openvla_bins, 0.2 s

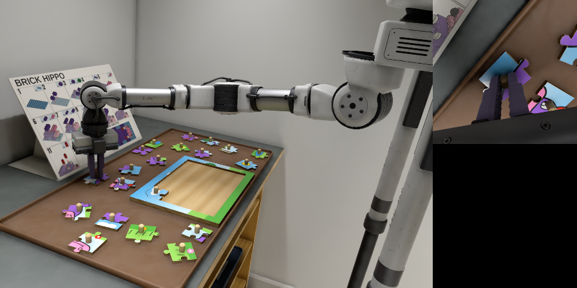R -336 82 976, -9 93 36, 83 -12 54, 11. Base. Camera 482, 10 -93 -35

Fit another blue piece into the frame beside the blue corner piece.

129 123 126 128 128 128 0 128 128 128
